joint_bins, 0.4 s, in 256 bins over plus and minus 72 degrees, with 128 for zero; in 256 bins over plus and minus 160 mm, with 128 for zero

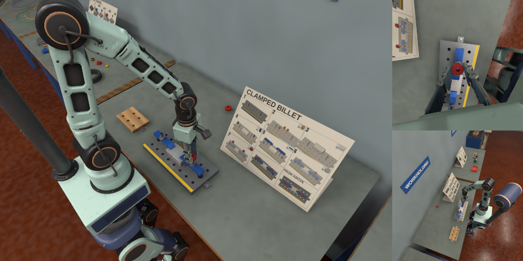R joints 3 5 -18 142 2 34 -135, 298 -100 127, 0 0 -100, -93 -37 0, 32. Torso joints 407. Base. Camera -43 -572 869, 43 54 -73, 73 -68 -7

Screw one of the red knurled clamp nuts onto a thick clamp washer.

128 130 128 129 129 126 127 0 128 128 128 128
